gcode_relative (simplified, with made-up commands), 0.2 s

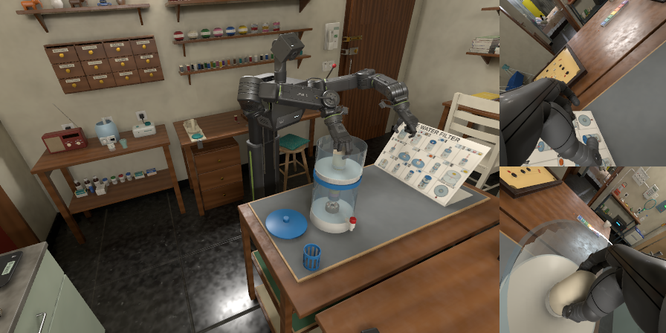R 579 -184 1103, 0 0 -100, 95 -32 0, 42, tips 13 7 105, 20 61 105, 5 63 105, -9 36 47, -18 35 43. L 631 211 1064, 0 -1 -100, -97 26 0, 34, tips 13 -7 93, 13 -71 93, 5 -37 62, -8 -34 56, -18 -33 50. Base. Camera 1044 -946 1570, -70 50 -52, 61 79 -7

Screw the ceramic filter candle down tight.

T1 G91 G1 X0.2 Y-1.1 Z-0.1 A0.1 B-0.2 C-7.6 S27.2
T2 G91 G1 X0.0 Y0.0 Z0.0 A0.0 B0.0 C0.0 S34.4
